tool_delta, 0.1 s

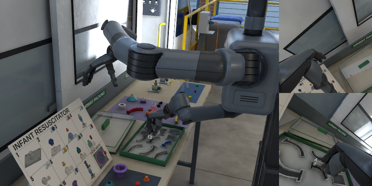R 85 722 1338, -10 99 5, -77 -10 62, 1, tips 17 37 123, 24 54 125, 6 54 124, -14 42 56. L -143 443 1234, 0 100 0, 97 0 -23, 96, tips 17 13 122, 29 -106 123, 6 -107 125, -18 -107 121. Camera 1624, 1 37 93, 100 -3 0

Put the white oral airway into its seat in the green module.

R499499511500501498499t502515495i499491497m500494497r500500500 L500500500
